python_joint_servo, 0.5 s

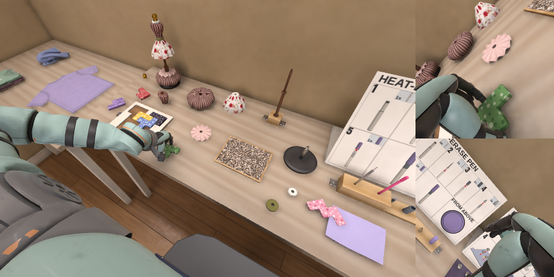R joints -12 89 38 100 116 -90 33, 399 -525 306, 0 0 -100, 100 0 0, 81, tips 13 -10 103, 18 89 104, 3 89 105. L joints 13 89 -47 128 35 -56 99, 357 374 13, 0 0 -100, -99 -16 0, 32, tips 13 -9 105, 12 -69 105, 5 -36 62. Torso joints 296. Base. Head 29 48. Camera 97 38 568, 53 32 -78, 48 -87 -4
right.servo_j([-0.210, 1.554, 0.665, 1.751, 2.023, -1.565, 0.582])
right.gripper.move(0.081)
right.move_thumb(0.013, -0.010, 0.103)
right.move_index(0.018, 0.089, 0.104)
right.move_middle(0.003, 0.089, 0.105)
left.servo_j([0.227, 1.549, -0.820, 2.228, 0.610, -0.986, 1.729])
left.gripper.move(0.032)
left.move_thumb(0.013, -0.009, 0.105)
left.move_index(0.012, -0.069, 0.105)
left.move_middle(0.005, -0.036, 0.062)
torso.move(0.296)
base.move(0.000, 0.000, 0.000)
head.move(0.506, 0.838)

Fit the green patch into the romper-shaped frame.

left.servo_j([0.239, 1.597, -0.803, 2.259, 0.656, -0.985, 1.729])
left.gripper.move(0.015)
left.move_thumb(0.013, -0.021, 0.104)
left.move_index(0.014, -0.058, 0.105)
left.move_middle(0.005, -0.036, 0.056)
